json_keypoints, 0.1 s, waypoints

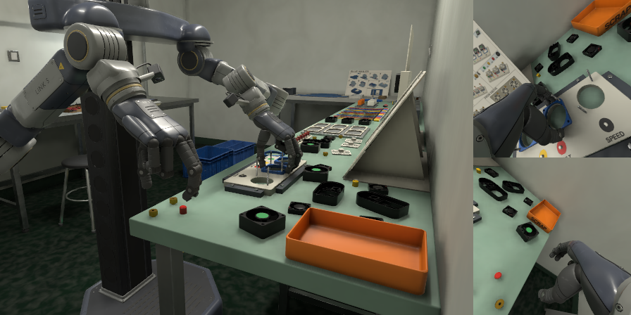R 451 -410 91, 0 0 -100, 100 0 0, 71, tips 15 4 124, 24 90 125, 6 90 125, -10 40 66, -22 39 60. L 488 -30 30, 1 0 -100, -100 -1 -1, 56, tips 14 -10 124, 24 -81 125, 7 -82 125, -11 -43 56, -22 -42 51. Base. Camera 775 -791 267, -45 85 -26, 88 47 0
{"right": {"points": [451.4, -409.8, 210.8, 405.6, -409.6, 90.8, 496.7, -409.6, 90.7], "thumb": [15.0, 3.8, 124.4], "index": [23.6, 89.7, 125.4], "middle": [5.9, 90.2, 125.3], "ring": [-10.1, 40.0, 66.0], "little": [-21.7, 39.2, 59.5]}, "left": {"points": [487.3, -30.4, 150.2, 449.8, -30.9, 30.0, 526.2, -30.1, 30.5], "thumb": [14.3, -10.1, 124.1], "index": [23.9, -81.2, 125.4], "middle": [6.6, -81.6, 125.0], "ring": [-10.5, -42.6, 56.0], "little": [-21.9, -41.6, 51.2]}, "base": [0.0, 0.0, 0.000]}

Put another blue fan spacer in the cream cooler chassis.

{"right": {"points": [451.4, -409.4, 210.9, 405.7, -409.3, 90.9, 496.8, -409.3, 90.8], "thumb": [15.2, 3.5, 124.4], "index": [23.6, 89.1, 125.4], "middle": [6.0, 89.6, 125.3], "ring": [-10.2, 40.1, 66.2], "little": [-21.4, 39.3, 59.5]}, "left": {"points": [487.9, -31.2, 149.5, 448.2, -31.7, 29.4, 528.0, -30.0, 29.6], "thumb": [14.3, -7.5, 124.1], "index": [23.9, -83.7, 125.4], "middle": [6.6, -84.1, 124.9], "ring": [-10.8, -42.9, 55.7], "little": [-21.0, -40.6, 51.9]}, "base": [0.2, -0.3, 0.000]}
